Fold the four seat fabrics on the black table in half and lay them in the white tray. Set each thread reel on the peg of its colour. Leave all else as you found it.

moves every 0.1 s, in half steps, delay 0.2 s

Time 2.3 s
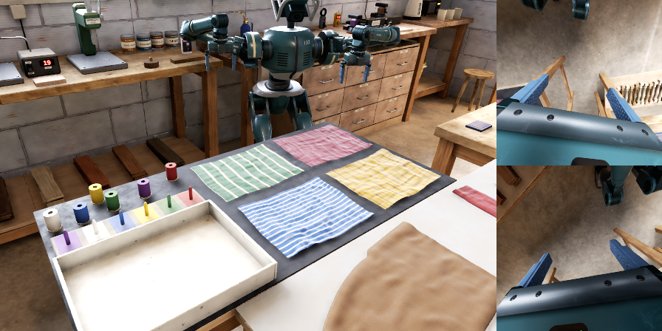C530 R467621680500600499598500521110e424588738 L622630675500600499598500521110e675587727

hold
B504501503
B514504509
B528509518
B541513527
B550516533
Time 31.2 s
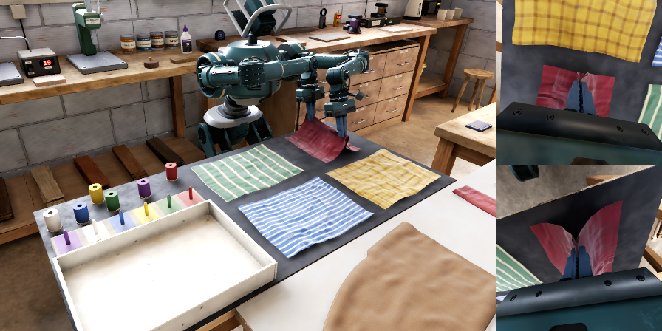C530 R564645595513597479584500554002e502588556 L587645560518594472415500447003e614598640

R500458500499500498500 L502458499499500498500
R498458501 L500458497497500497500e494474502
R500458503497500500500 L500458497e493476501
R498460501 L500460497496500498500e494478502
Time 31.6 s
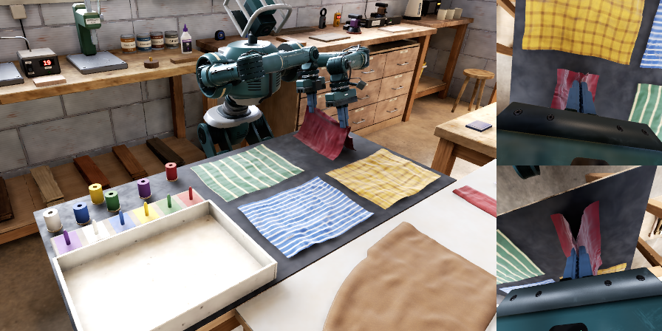C530 R564636595515596477584500554002e501583558 L587635560519594471415500447003e614594641

R501458502499500498500 L502460499
R498458501 L503458497
R498462501499500498500 L503460497499500498500
R498478501 L500476497
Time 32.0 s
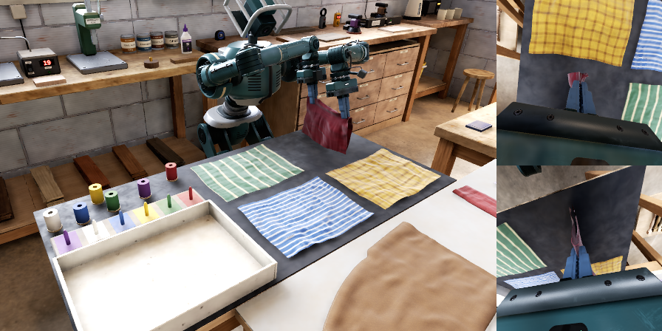C530 R564626595515596475584500554002e500579559 L587626560520593469415500447003e612588641

R500492503
L503502497499500498500
hold
hold
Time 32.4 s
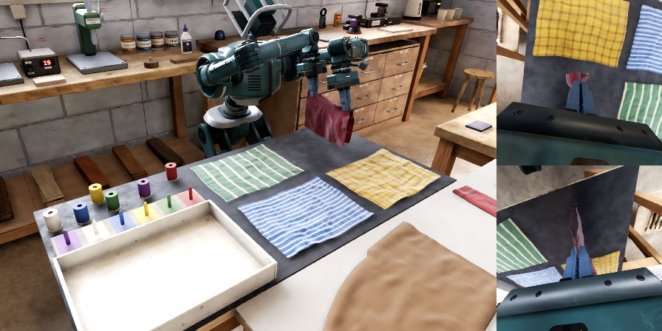C530 R564621595516595475584500554002e499576560 L587621560520593468415500447003e611586641

hold
hold
hold
hold
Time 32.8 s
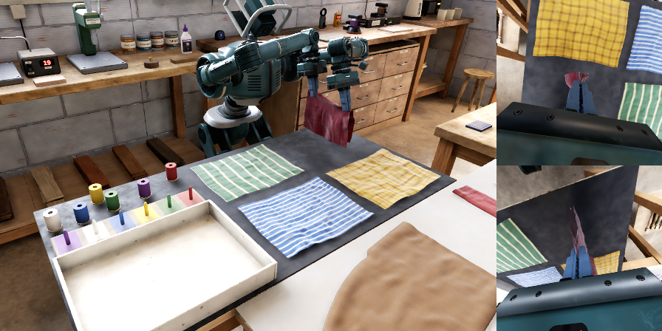C530 R564621595516595475584500554002e499576560 L587621560520593468415500447003e611586641

hold
hold
hold
hold
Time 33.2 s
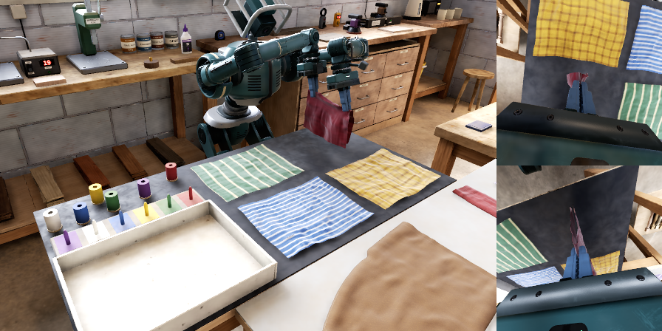C530 R564621595516595475584500554002e499576560 L587621560520593468415500447003e611586641

hold
hold
hold
hold
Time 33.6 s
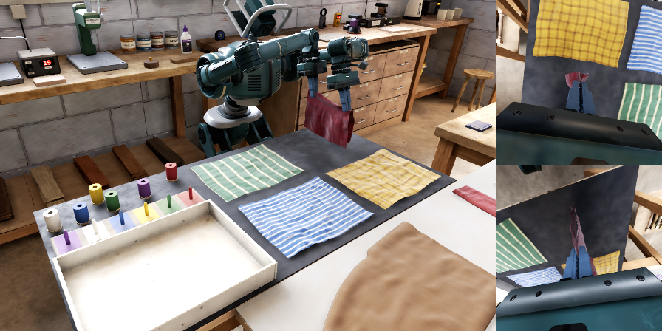C530 R564621595516595475584500554002e499576560 L587621560520593468415500447003e611586641

hold
hold
hold
hold
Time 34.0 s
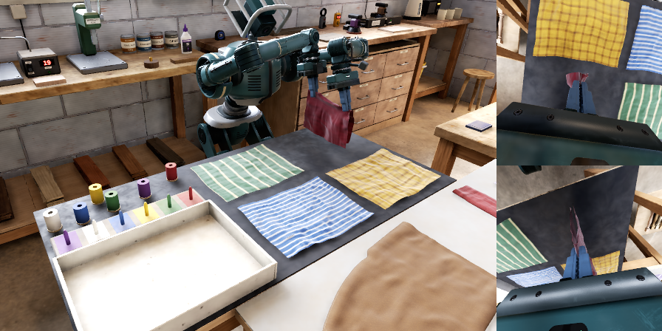C530 R564621595516595475584500554002e499576560 L587621560520593468415500447003e611586641

hold
R511502504502498499500 L515502503500498497500
R524502506503496497500 L530502508502494496500
R533502509506492498500 L541502512502492496500
R536502509506490495500 L548502514503492495500
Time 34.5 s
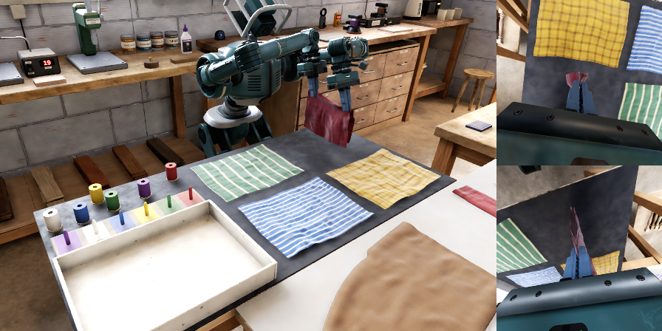C530 R565621595517595475584499554002e500577560 L588621560521593469416501447003e612586642

R539500509506490495500 L552502516505490493500
R545500510508490494500 L554500518506490492500
R549502512506490492500 L558500519506488492500e508492516
R550502510506490492500 L562500521506488492500
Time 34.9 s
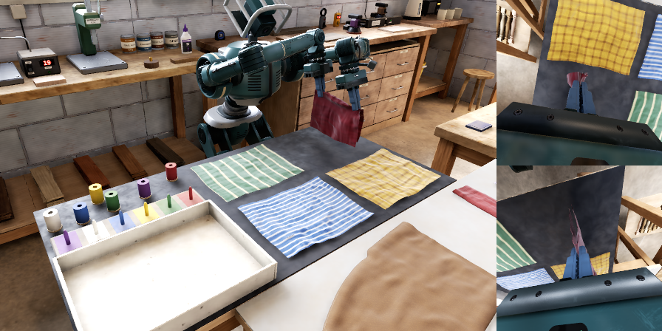C530 R572621597521596480580495559002e503578562 L598621563526593473419505441003e614586645

R553500511506488492500 L565500522506488492500
R554500512509486492500 L565500522506488492500
R554502512509486492500 L566500523506488492500
R553502511506488492500 L566500523506488492500
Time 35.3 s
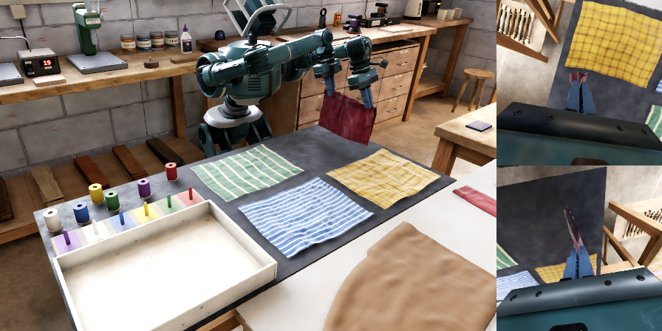C530 R583621599527595486575488565002e508581564 L611620568533592480425513435003e616585649

R554500512506488492500 L566500523506486492500
R554500512508488491500 L566500523508486491500
R552500509508488491500 L563500523506488492500e503494510
R550500507506488492500 L560498523506490492500
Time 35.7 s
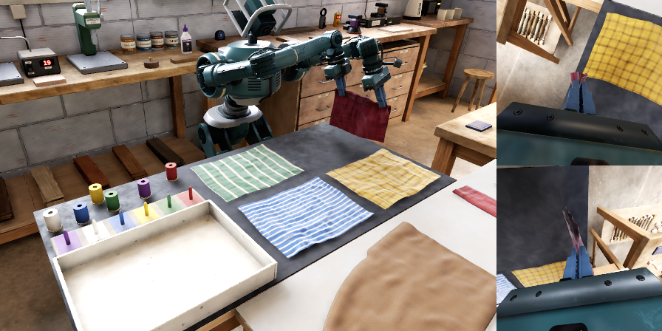C530 R595621602533594495568480571002e514584568 L625620573540591488433520429003e618586652

R549500509506490492500 L556498521506490492500
R545500510508490494500 L555500519506490492500
R540500508506490495500 L551500517505490493500
R539498506505492493500 L545498517505490493500
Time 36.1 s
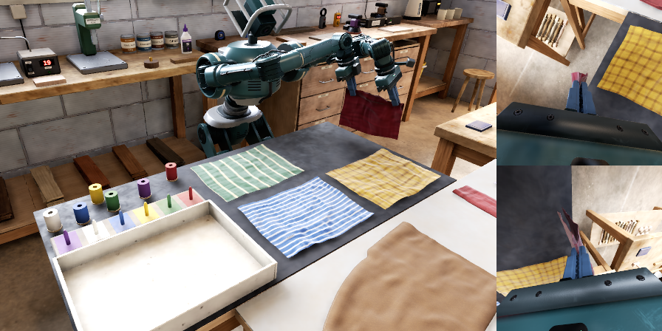C530 R606621604538592503560473575002e519588572 L639620578546589496440527425003e619585654

R535498507505492493500 L538500515505492493500
R528500505503494495500 L532500510503494495500
L519500507
R504500502
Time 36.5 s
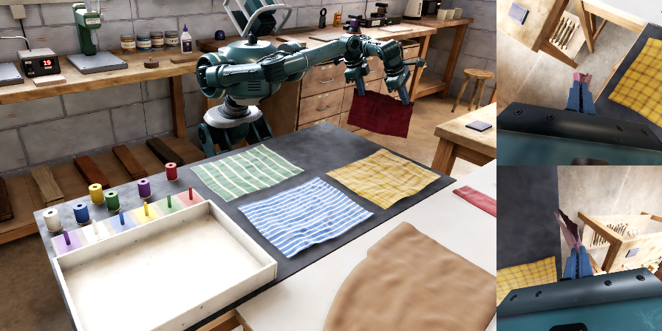C530 R615621605542590510554467578002e523590577 L649620582550587503447533422003e619586654

hold
hold
hold
hold
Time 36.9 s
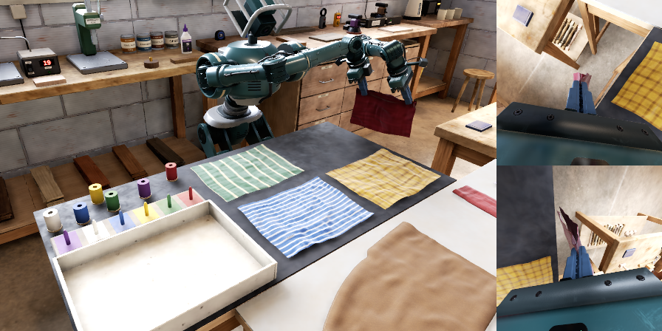C530 R617621606543590511553466578002e524591578 L651620583551586504448534421003e620586654

hold
hold
R499496498 L500496500
R500486500e500484500 L500484500e496480498
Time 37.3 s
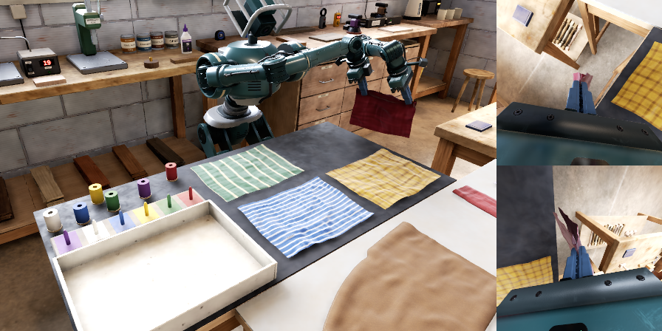C530 R617621605543590510553466578002e524591578 L651620583551586504448534421003e620586654

R500468500e500468500 L500468500e496464498
R498456501500498500500e501460502 L500456500e499458498
R500454500e501458502 L500456500e499460498
R500462500e500462500 L500464500e500462497
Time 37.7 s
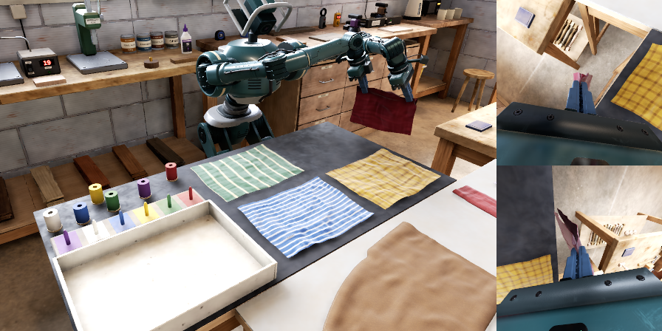C530 R617617605543590510553466578002e524587578 L651616583551586504448534421003e619582654

R500476500e499470496 L500478500e502470499
hold
hold
hold
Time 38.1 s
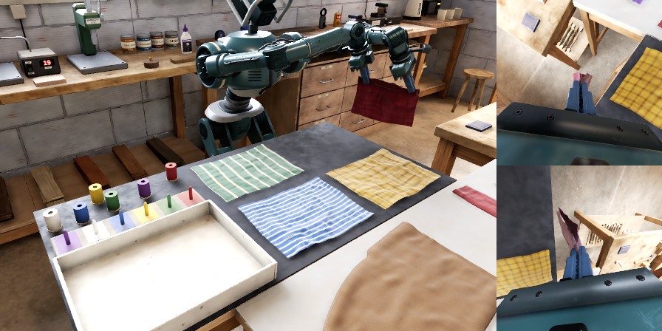C530 R617609605543590511552466578002e524579578 L651608583551586504448534421003e619574654

L500496500
hold
hold
hold
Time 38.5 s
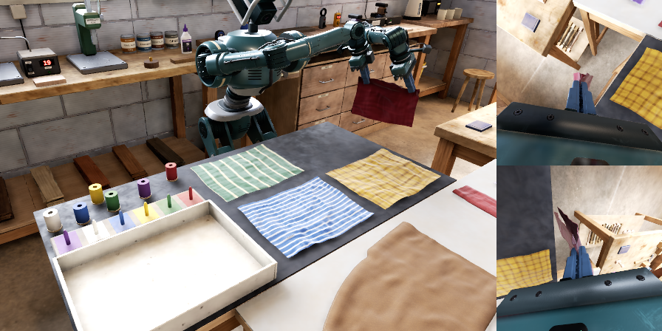C530 R617609605542590511552466578002e524579578 L651609583551586504448534421003e619574654

hold
hold
B500498499
B501494498
B503489496
